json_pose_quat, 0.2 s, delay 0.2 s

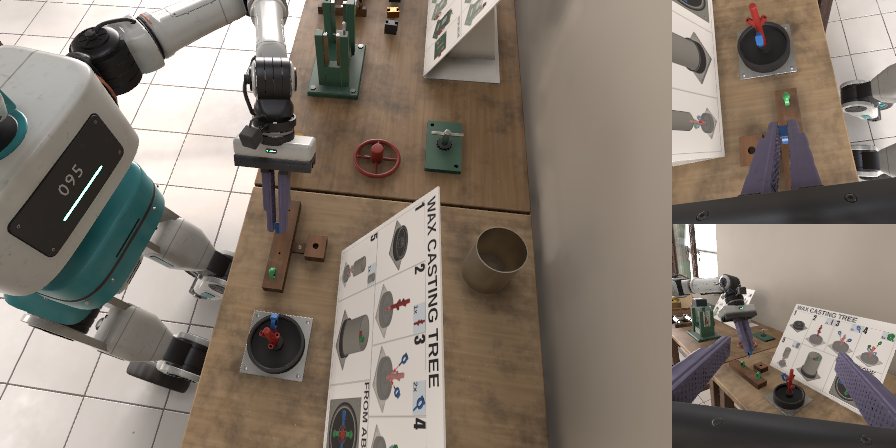R 247 -292 295, 59 80 -7, 80 -59 -7, 128. L 393 104 115, 8 -51 -86, -99 -16 0, 11. Base. Camera 629 -199 794, -17 43 -88, 95 30 -4
{"right": {"position": [0.247, -0.292, 0.295], "rotation": [0.328, -0.664, -0.308, -0.597], "gripper": 0.128}, "left": {"position": [0.393, 0.104, 0.115], "rotation": [0.176, 0.734, -0.624, 0.203], "gripper": 0.011}, "base": [0.000, 0.000, 0.000]}

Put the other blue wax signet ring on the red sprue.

{"right": {"position": [0.246, -0.292, 0.295], "rotation": [0.329, -0.663, -0.308, -0.598]}, "left": {"position": [0.416, 0.016, 0.142], "rotation": [0.118, 0.751, -0.635, 0.139], "gripper": 0.000}}
